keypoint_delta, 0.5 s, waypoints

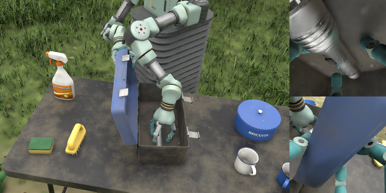R -54 888 1168, 19 21 -96, -95 28 -13, 54, tips 0 -44 147, 23 20 145, -23 20 145. L 115 1079 913, -17 93 -32, 98 20 5, 69, tips 0 44 149, 35 -23 146, -35 -22 146. Camera 1109, 3 67 74, 100 -5 0

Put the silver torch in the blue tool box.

R500500500488503499516495502t500509499i498492499m502492499 L520418524493499501503499501t500499498i500500500m500500501
